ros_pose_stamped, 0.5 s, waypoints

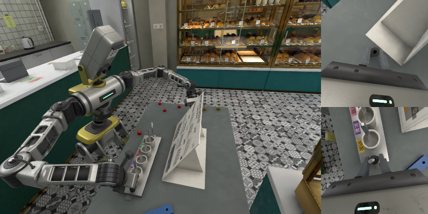R 439 -251 926, -14 46 -88, 96 29 0, 28. L 514 332 917, 43 -43 -80, -70 -71 0, 22. Base. Camera 783 -521 1529, -46 72 -52, 86 51 -6
right_pose: {position: {x: 0.4386, y: -0.2513, z: 0.9264}, orientation: {x: -0.578, y: -0.778, z: -0.147, w: 0.197}}
right_gripper: {position: 0.0279}
left_pose: {position: {x: 0.5141, y: 0.3317, z: 0.9168}, orientation: {x: 0.877, y: -0.361, z: 0.293, w: 0.122}}
left_gripper: {position: 0.0221}
base: {forward: 0.0000, left: 0.0000, turn_left: 0.000}

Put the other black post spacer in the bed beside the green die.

right_pose: {position: {x: 0.4388, y: -0.2524, z: 0.9663}, orientation: {x: -0.581, y: -0.776, z: -0.147, w: 0.197}}
right_gripper: {position: 0.0577}
left_pose: {position: {x: 0.4722, y: 0.3212, z: 0.9841}, orientation: {x: 0.865, y: -0.387, z: 0.291, w: 0.131}}
left_gripper: {position: 0.0090}
base: {forward: -0.0002, left: 0.0000, turn_left: 0.000}
